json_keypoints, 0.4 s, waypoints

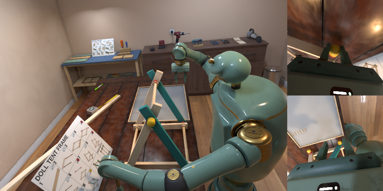R 285 -385 276, 0 0 -100, -100 7 0, 46. L 582 176 39, -15 -47 -87, 98 1 -18, 31. Base. Camera 337 786 825, 16 -86 -48, -99 -11 -12
{"right": {"points": [284.9, -385.2, 396.1, 318.0, -387.4, 276.2, 252.2, -382.8, 276.1]}, "left": {"points": [600.1, 232.8, 143.4, 607.1, 176.2, 34.7, 556.6, 175.7, 43.9]}, "base": [0.0, 0.0, 0.000]}

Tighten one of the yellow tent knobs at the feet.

{"right": {"points": [285.0, -385.1, 396.1, 318.1, -387.3, 276.1, 252.3, -382.7, 276.0]}, "left": {"points": [586.1, 232.6, 144.7, 592.4, 176.3, 38.4, 572.4, 176.1, 39.3]}}
